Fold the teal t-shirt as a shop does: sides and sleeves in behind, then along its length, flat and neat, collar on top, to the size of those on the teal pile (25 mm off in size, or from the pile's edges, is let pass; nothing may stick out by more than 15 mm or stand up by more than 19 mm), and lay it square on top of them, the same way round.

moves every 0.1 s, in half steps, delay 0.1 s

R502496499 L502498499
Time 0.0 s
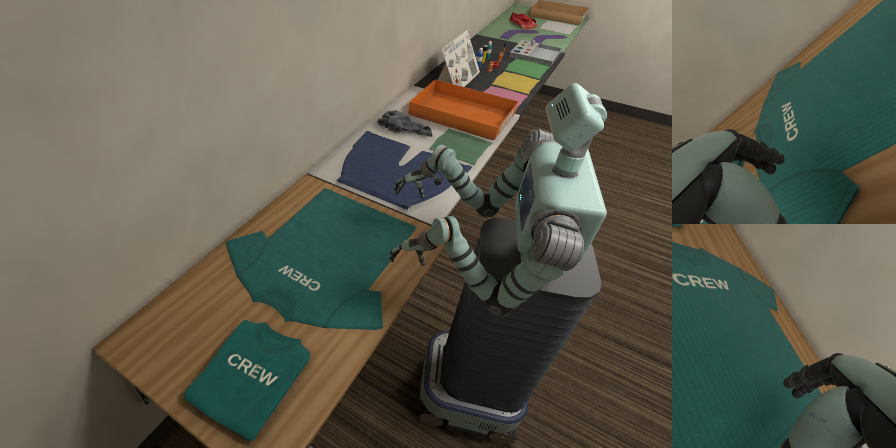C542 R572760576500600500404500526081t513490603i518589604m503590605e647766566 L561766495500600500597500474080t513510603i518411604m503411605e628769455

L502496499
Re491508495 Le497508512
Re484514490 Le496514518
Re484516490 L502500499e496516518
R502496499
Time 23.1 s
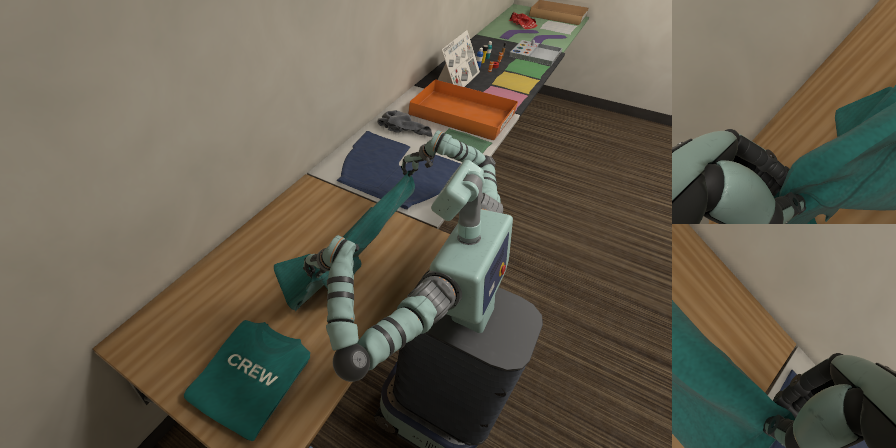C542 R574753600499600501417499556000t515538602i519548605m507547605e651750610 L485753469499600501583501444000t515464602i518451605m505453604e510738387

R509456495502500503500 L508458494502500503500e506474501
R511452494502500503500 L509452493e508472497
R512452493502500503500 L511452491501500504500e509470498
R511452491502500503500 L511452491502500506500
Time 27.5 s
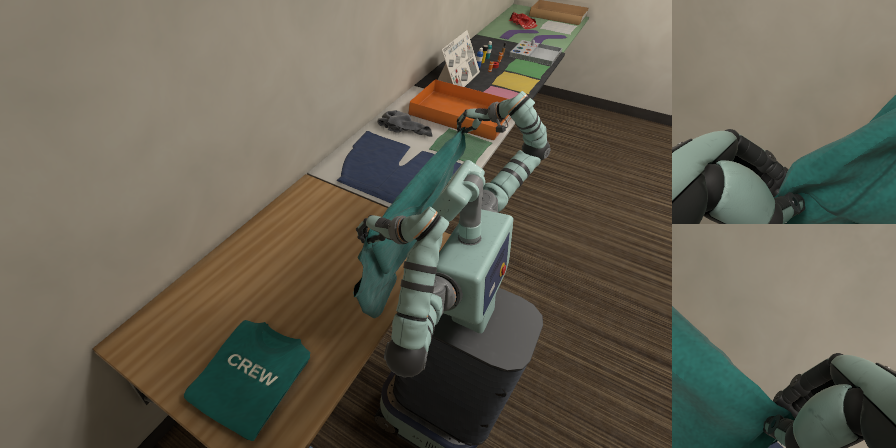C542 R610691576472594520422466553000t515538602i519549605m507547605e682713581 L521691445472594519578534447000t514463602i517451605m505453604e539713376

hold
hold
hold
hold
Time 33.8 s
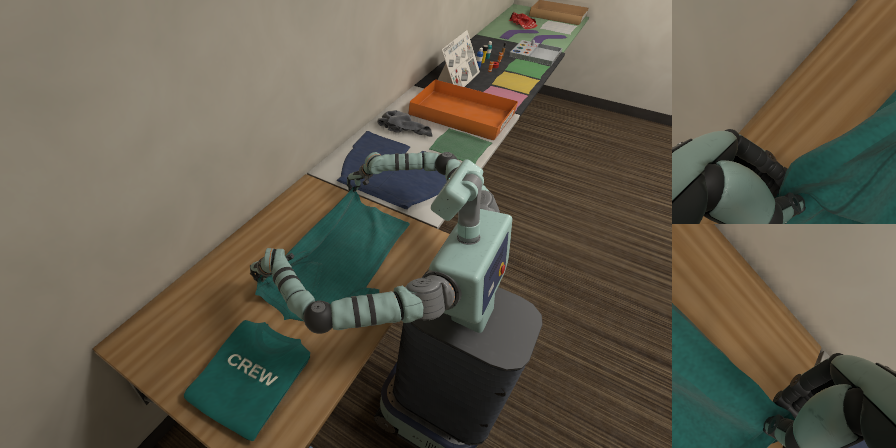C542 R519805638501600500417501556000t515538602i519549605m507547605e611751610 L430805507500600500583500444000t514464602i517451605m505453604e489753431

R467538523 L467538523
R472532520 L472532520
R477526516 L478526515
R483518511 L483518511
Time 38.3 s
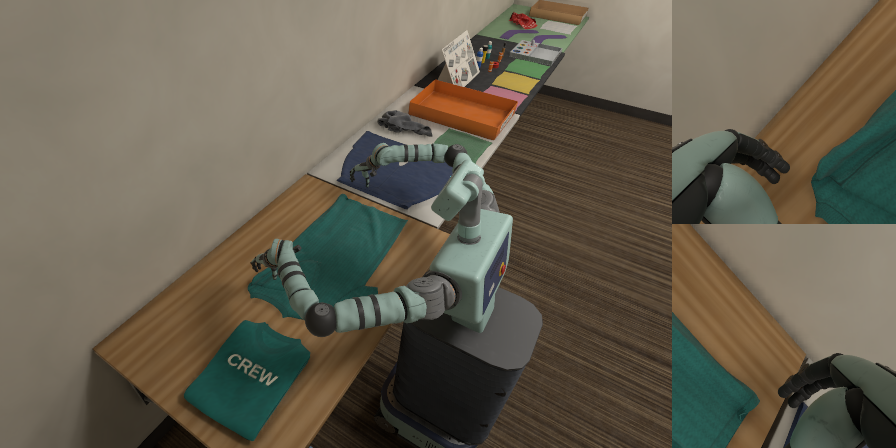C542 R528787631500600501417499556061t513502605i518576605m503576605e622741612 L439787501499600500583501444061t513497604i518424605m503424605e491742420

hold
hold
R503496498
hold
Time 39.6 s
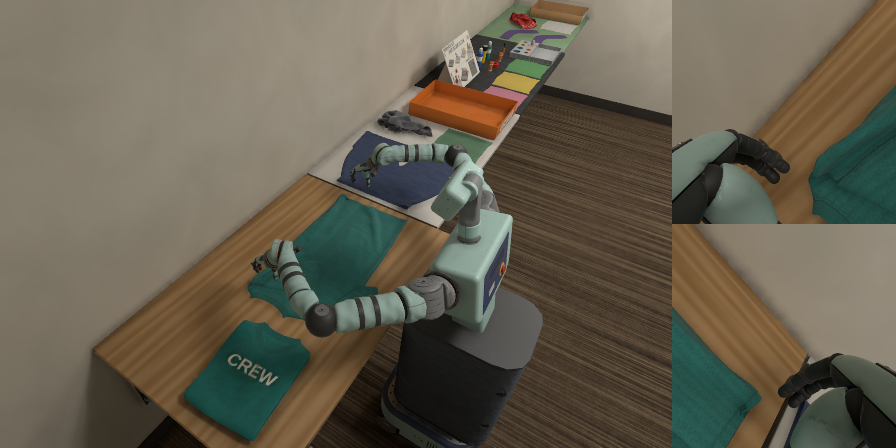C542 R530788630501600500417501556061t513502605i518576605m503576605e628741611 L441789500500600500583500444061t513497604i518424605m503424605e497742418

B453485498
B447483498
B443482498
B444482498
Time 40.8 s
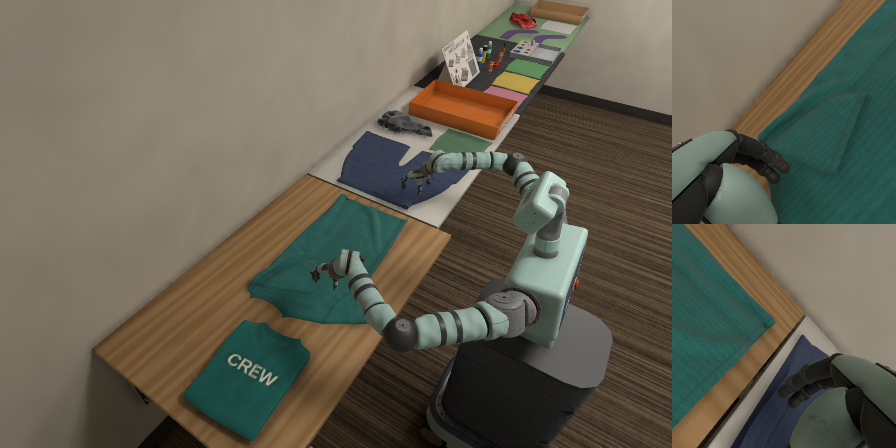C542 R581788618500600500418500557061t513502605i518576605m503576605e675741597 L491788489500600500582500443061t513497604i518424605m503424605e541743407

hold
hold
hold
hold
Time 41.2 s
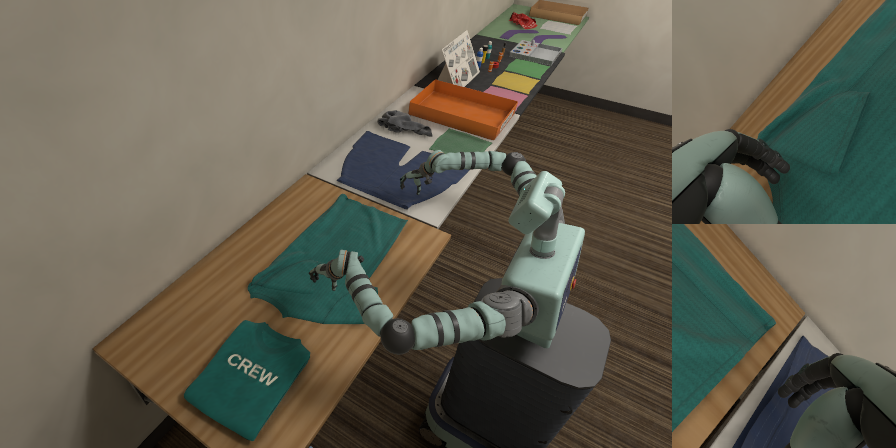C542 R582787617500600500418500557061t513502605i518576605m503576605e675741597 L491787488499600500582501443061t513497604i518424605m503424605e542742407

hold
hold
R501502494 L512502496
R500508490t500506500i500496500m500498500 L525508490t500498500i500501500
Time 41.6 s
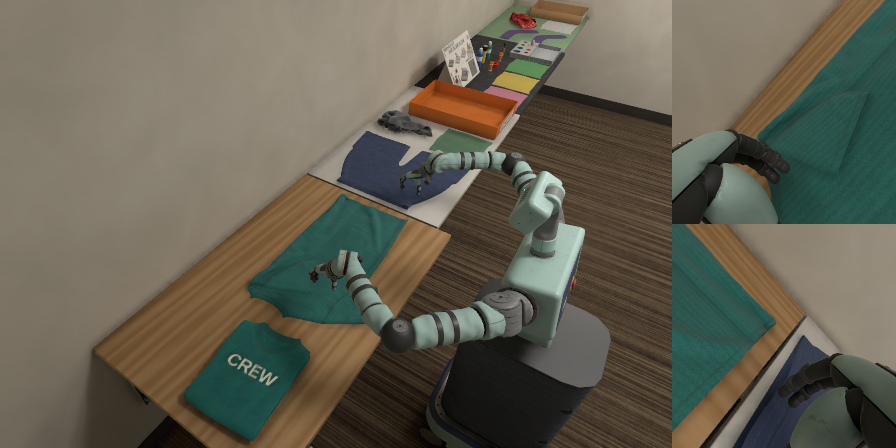C542 R581788617500600500418500557061t513502605i518576605m503576605e675741597 L492788489500600500582500443061t513497604i518424605m503424605e542742406

R498516484t500501500i500498500 L538516487i500502500m500502500
R495522481t500507500i500495500m500497500 L547524485t500497500i500503500m500503500
R494528479t501520498i500487499m500492499 L552528485t500494500i500503500m500502500
R494530479t500501500i500499500m500499500 L555530482t501486500i500508500m500504500
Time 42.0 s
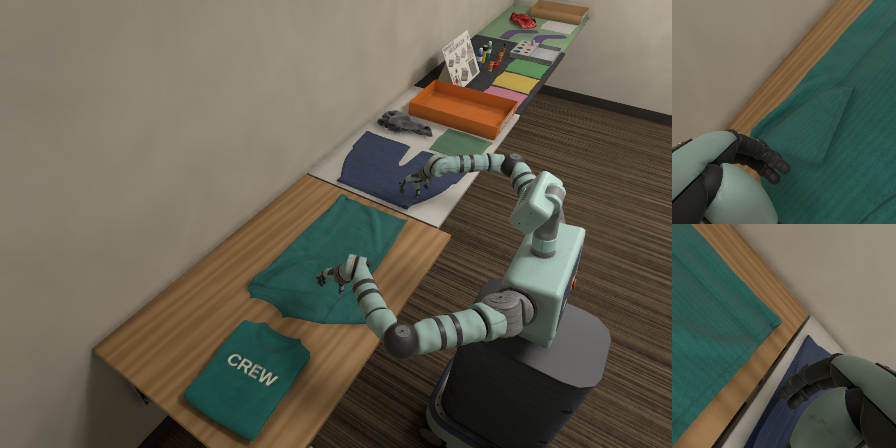C542 R580792614500600500418500557052t513508605i518572605m503574605e674743597 L500792486499600500582501443056t513495604i518426605m503426605e543743401

R495530478500498500500t500508499i500495500m500495500 L558528482t500497500i500502500m500501500
R494528477t500493500i500503500m500499500 L558528482499498498500t500489499i500508500m500506500
R494530479t500496500 L558530482t499504500i500499500m500503500
R494530479t500496500i500501500m500499500 L558530482t500503500i500501500
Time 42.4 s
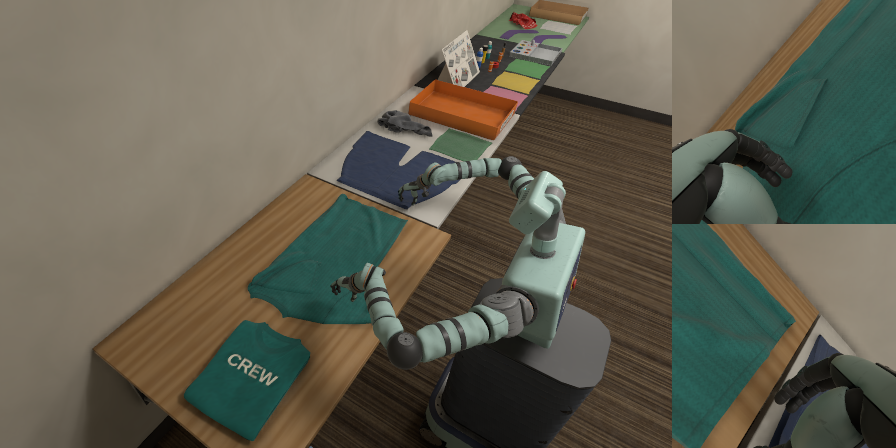C542 R578801609500600500418500557044t513512604i518568605m503569605e672747597 L513800482500600500582500443040t513485604i518433605m503431605e545744395

R494528477t500499500 L558530482i500499500m500501500
R494528477t500502500i500498500m500498500 L558530482t500501500i500501500m500502500
R494528479t500505500i500497500m500499500 L554528485t500494500i500503500
R495526481t501514498i500491499m500496499 L550524486t500498500i500502500m500502500
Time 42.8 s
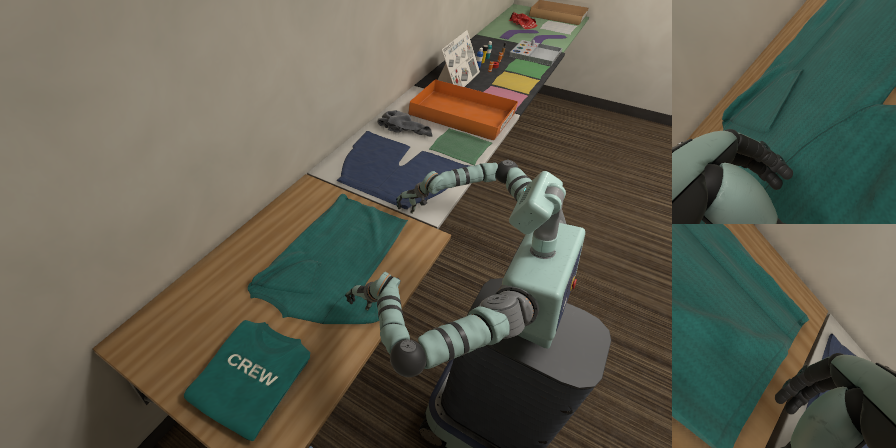C542 R577807605500600500418500557043t513512604i518567605m503568605e670751596 L524807479500600500582500443044t513489604i518432605m503432605e547746392

R496520485t500503500i500498500m500499500 L540518489t500494500i500504500m500502500
R497512490t500497500i500501500m500499500 L528512490t500501500i499500500m500501500
R501504494 L515506496i500499500
hold
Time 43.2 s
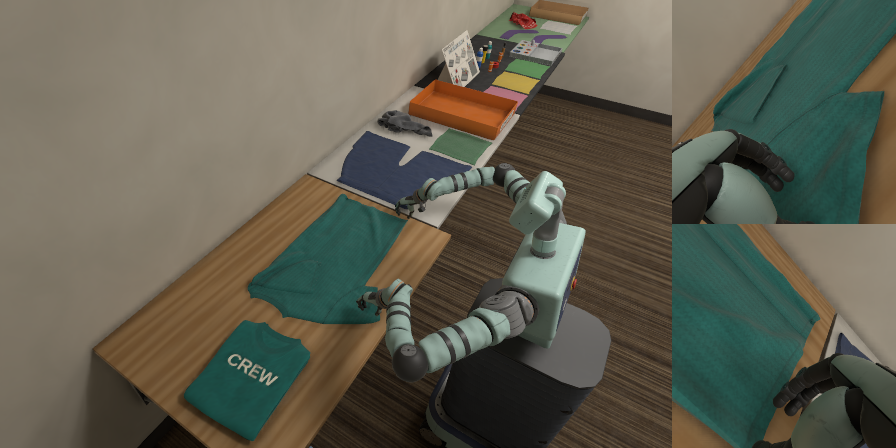C542 R575811602500600500418500557037t513516604i518564605m503566605e668753596 L532811477500600500582500443038t513485604i517435605m503433605e548748391

L502498499
Lt500501500
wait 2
R500498500
L500498500
hold
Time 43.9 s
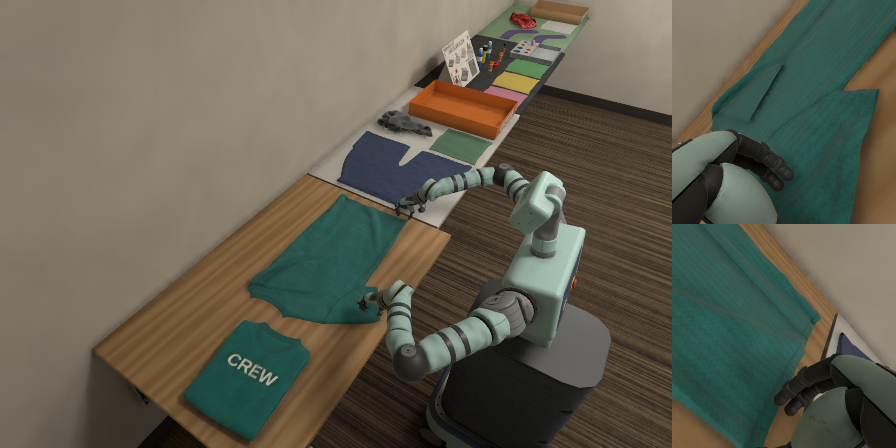C542 R575811602500600500418500557039t513513604i518565605m503566605e668753596 L532811477500600500582500443041t513487604i518434605m503433605e548748391

hold
hold
R503504500 L503504500
R503510500 L501510502
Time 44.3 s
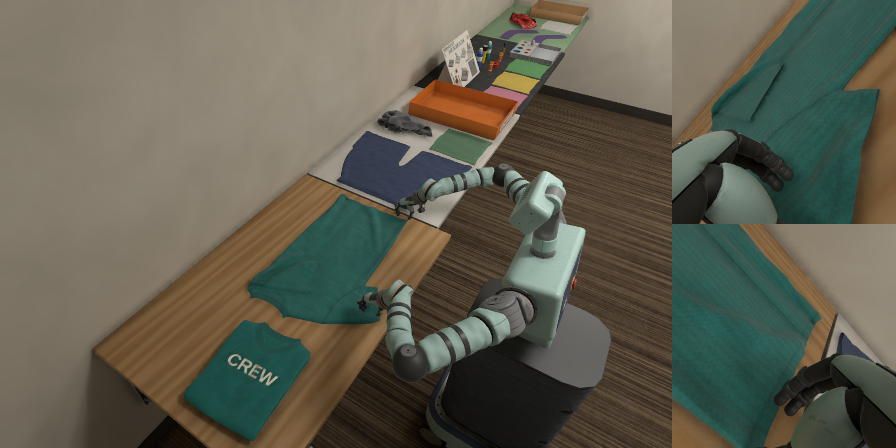C542 R575812602500600500418500557039t513513604i518565605m503566605e668754596 L532812477500600500582500443041t513487604i518434605m503433605e548749391

R502516499 L501516502
R499520498 L501520502
R500522500 L501522504
R503522500 L502522503
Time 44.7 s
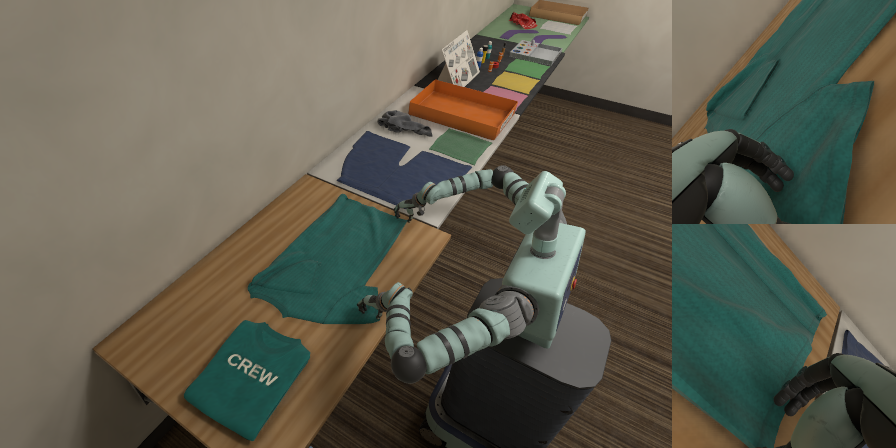C542 R575817603500600500418500557039t513513604i518565605m503566605e667756595 L531817478500600500582500443041t513487604i518434605m503433605e547752392

R502518499 L501518502
R500512500 L501512502
hold
R502502499 L502502499
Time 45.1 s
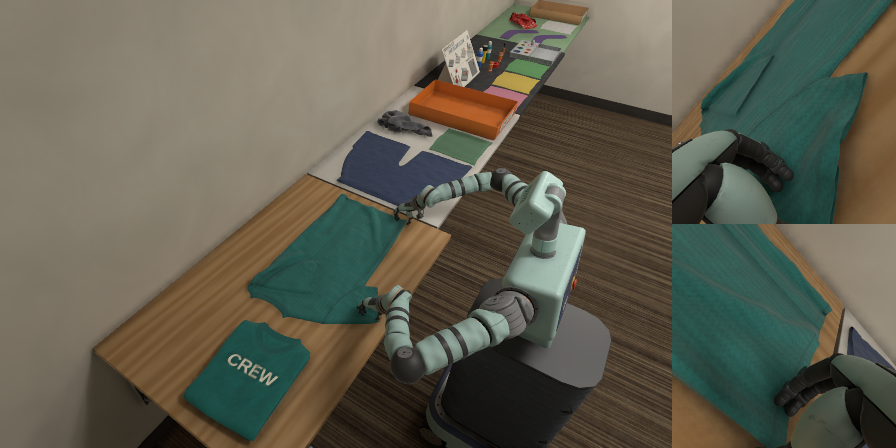C542 R575820603500600500418500557039t513513604i518565605m503566605e667758595 L531820478500600500582500443041t513488604i518434605m503434605e547754393

Ri500501500 Le497496505
Rm500500501
hold
Rt500502501i500499501m500498501 Lt500497500i500503500m500502500
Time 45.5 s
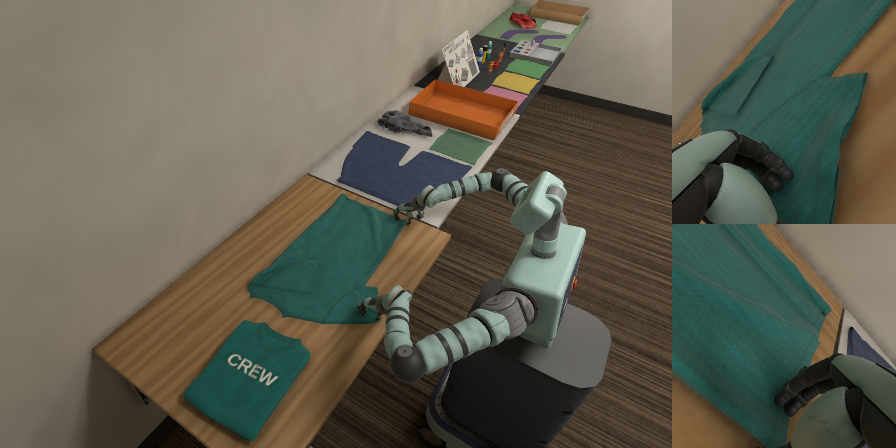C542 R575820603500600500418500557039t513513604i518565605m503565605e667758595 L531820478500600500582500443041t513488604i518434605m503434605e547753393

Rt500503500i500499500m500499500 Lt500495500m500501500
R502500499t500509499i500495500m500497500 L502500499t501487498i500508499m500504499
Rt500503500i500497500m500496500 Lt501481496i500512498m500506499
Rt500506499i500495500m500498500 Lt502481496i500513498m500507499
R504500499t501512497i500491498m500495499 Lt501486496i500511498m500507499
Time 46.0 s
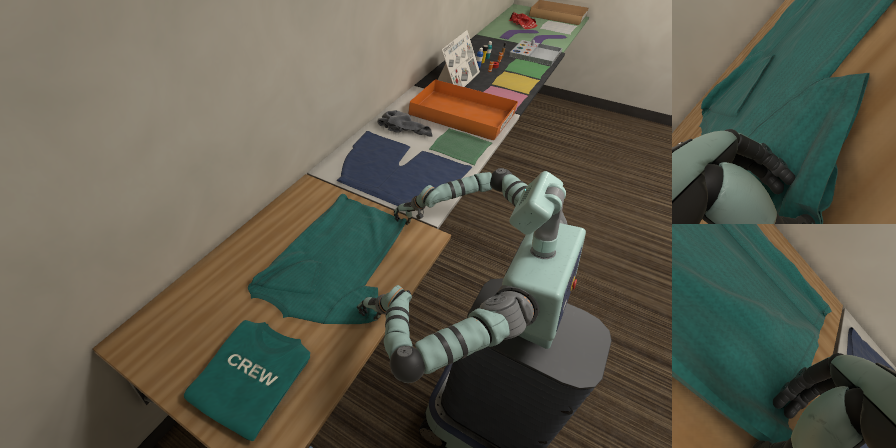C542 R575820603500600500418500557030t513519604i517562605m503562605e667758595 L531820478500600500582500443020t513473602i518442604m503439604e547753393

Rt501519495i500486497m500493499 Lt501491497i499509498m500506499
Rt501516495 Lt500495499i499507499m500506500
Rt501511497i500491498m500494499
Rt501506498i500494498m500495499 Lt500495499i500506499m500505500
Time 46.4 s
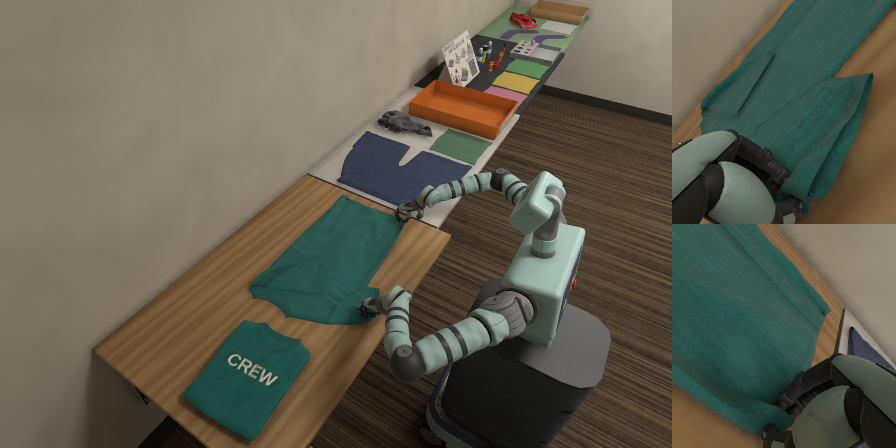C542 R575820603500600500418500557004t514536600i518550603m503556604e667758595 L531820478500600500582500443003t514464600i517450603m503446603e547753393

Rt500506498i500494498m500495499 Lt500493498i500507498m500505499
Rt500507498i499493498 Lt500492497i500508497m500505499
Ri499492498m500497500 Li500509497
Rt501508498m500497500 Lt500491497m500503500
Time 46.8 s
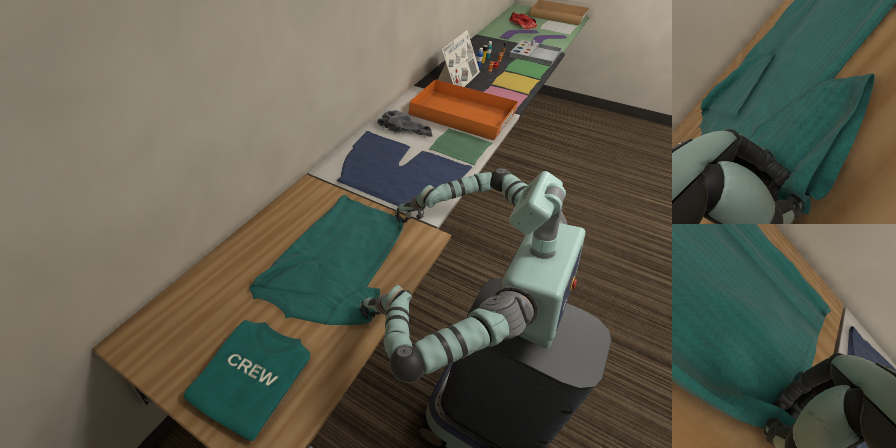C542 R575820603500600500418500557001t514536601i517549604m503551603e667758595 L531820478500600500582500443000t514463601i517451604m503451603e547753393

Ri500491497m500496499 Li500510497
Rt501509497i500490497 Lm500503499
Rt501510496m500496499 Lt501490496i499511496m500504499
Ri499489496
Rm501496499 Lt500489496
Rt501511496i499489496 Li500512496m501504499
hold
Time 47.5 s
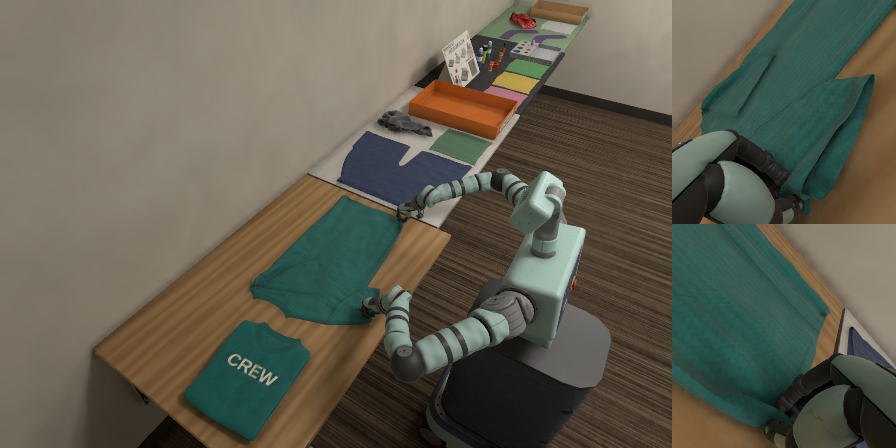C542 R575820602500600500418500557000t514537602i517549605m504548604e667758595 L531820478500600500582500443000t514463602i517451605m504452604e547753393

Ri500488496 Lt501489495
Rt501511495m500496499 Lt501488495i500513495m500505498
Rt501512495
hold
Ri500487495m500496498 Lt500487495
hold
Ri499487495
R502500499500498500500 Lt500487494
Rt501513494 Li498514495m500504498
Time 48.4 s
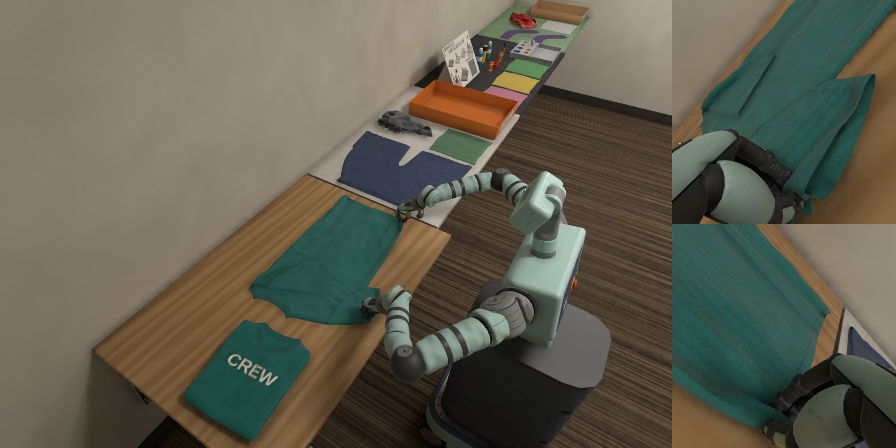C542 R575819603500600500418500557000t514536602i518548605m504548604e667758595 L531820478500600500582500443000t515463602i519451605m503454604e547753393

R502502499500500500500
hold
R503500500 Lm501504498
Lt501486494i500514494
hold
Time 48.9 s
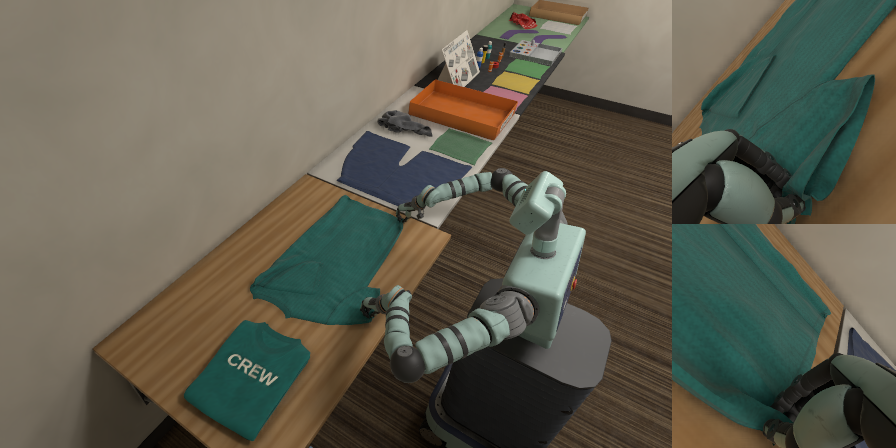C542 R575820603500600500417500556000t514536602i518549605m504548604e667758595 L531820478500600500582500443000t514463603i517451605m504454604e547753393

hold
R506496498 L506496498
R511490494 L509490495
R518484488 L514482492499500498500
R525480483m500496499 L520476487498500497500
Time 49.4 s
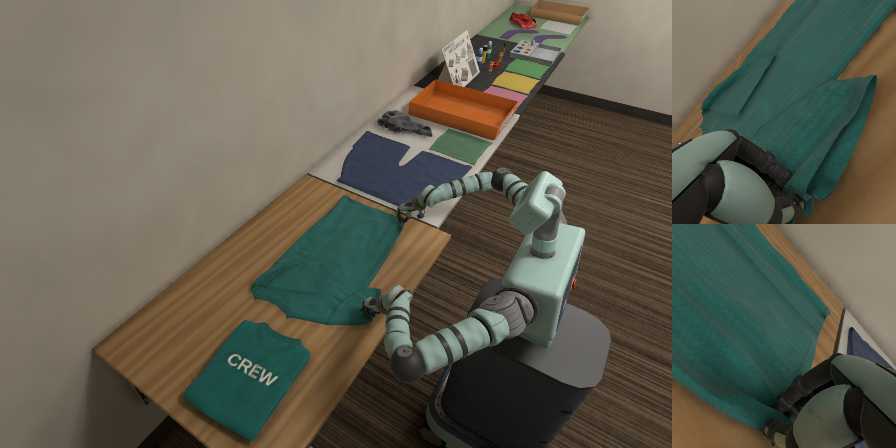C542 R576819602500600500417500556000t514536602i518549605m504548604e669757596 L532819477500600500582500443000t515463603i518451605m504454604e547752392

R529482479 L525478483496498495500
R531486478e518486504 L529484482495500494500
R531490478m500496498e518486504 L528488480497500492500
R531492481t501514494 L528492480497500492500
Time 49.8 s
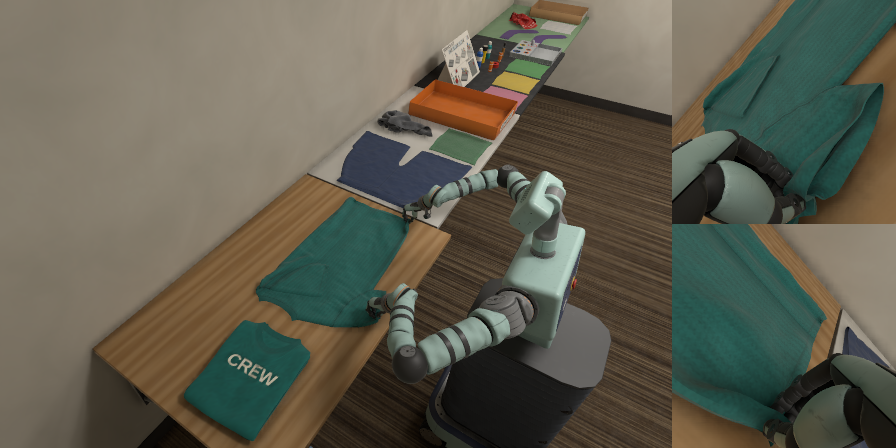C542 R583815597500600500417500556000t514536602i518548605m504547604e675754597 L539815473505600497583494444000t515463603i518451605m504454604e548748389

R531496478 L528494480495500494500
R531494478m500496498 L529492482494500492500
R532494480i499487495 L529494482494500492500
R532496480 L529494479495500494500
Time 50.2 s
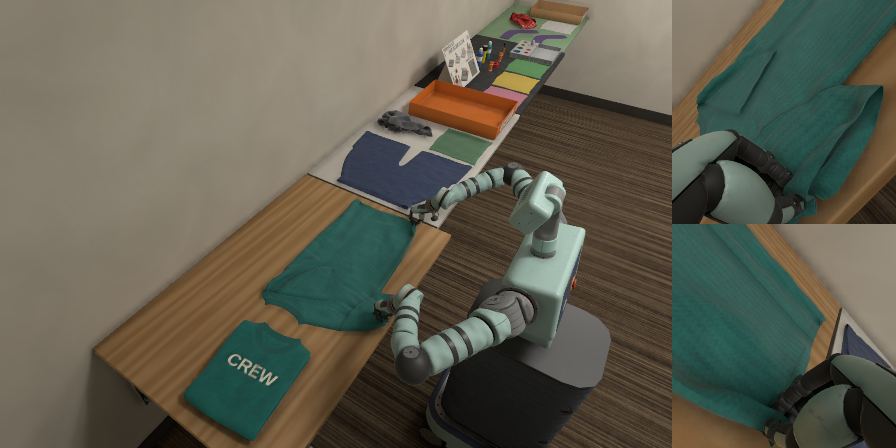C542 R590815592500600500417500556000t514536602i517549605m504547604e680752597 L545814469510599493582488444000t515463603i518451605m504454604e549746388

R532496480 L529494479495500494500
R531496478 L529496479497500492500
R531496478 L528496480497500492500
R529496479 L526496482495500494500
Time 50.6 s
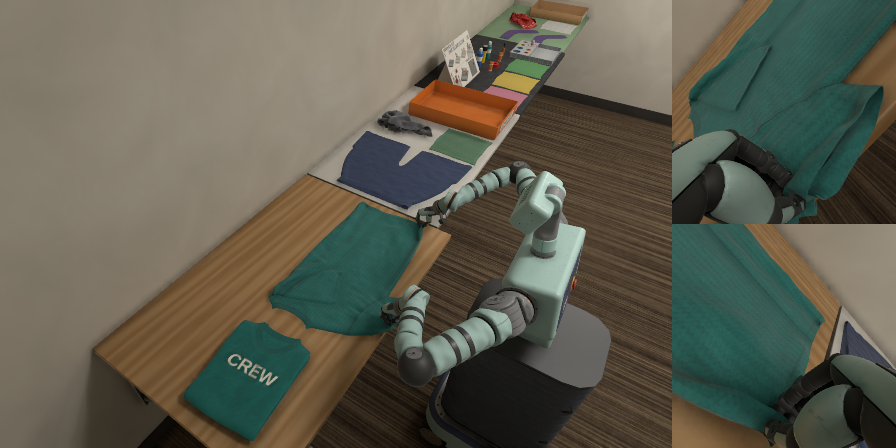C542 R596815588500600500417500556000t513536602i517549605m504547604e685751597 L550813465514598491581483445000t515463603i518451605m504454604e551744385

R525496483 L522496485
R517498489 L515496490498500497500m500504498
R509498495 L509496495
hold
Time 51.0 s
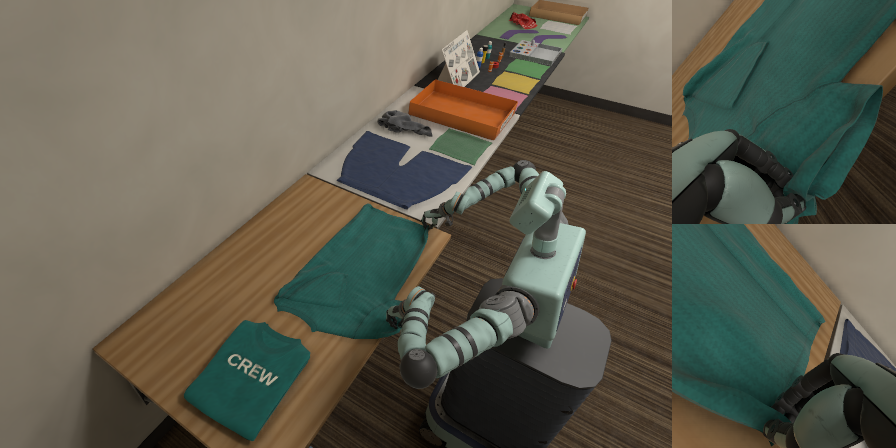C542 R600814586500600500417500556000t513536602i517549605m504547604e688750597 L554813463517598488581479445000t515463603i518451605m504454604e551743384

L502498499
hold
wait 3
R502496499 L498488501501500502500
R500494500499500498500 L497478502
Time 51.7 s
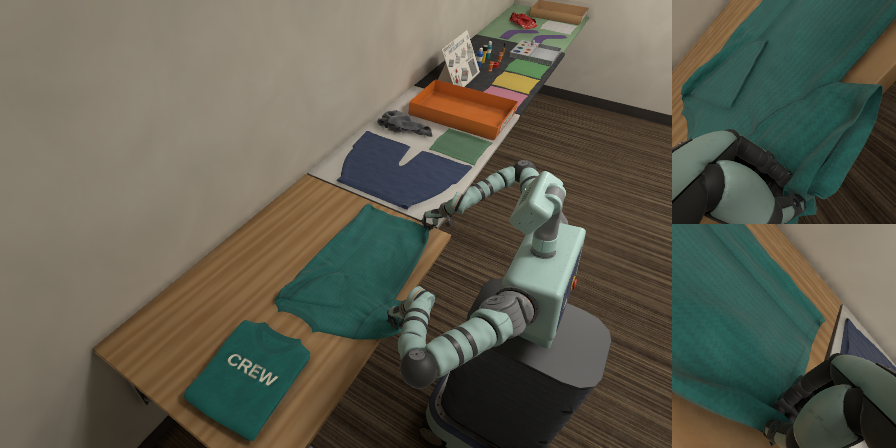C542 R600814586500600500417500556000t513536602i517549605m504547604e688750597 L554813463518598488581479445000t515463603i518451605m504454604e551742384

R498490501498500497500 L494468505
R498488501498500497500 L489460509
R497488502496500495500 L483452511501500502500
R494486505496500495500 L476446514
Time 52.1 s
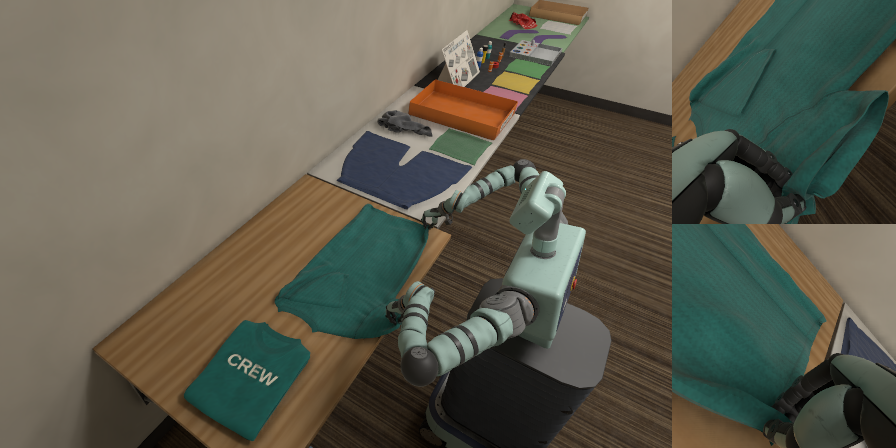C542 R600813586502600498417503556000t513536602i517549605m504547604e686749597 L552806464517598489581480445000t515463603i518451605m504454604e552738384

R492484506498500494500 L472444520501500502500
R492484506497500492500 L466444525
R491486507495500494500 L463444527501500502500
R489486506495500494500 L460448527
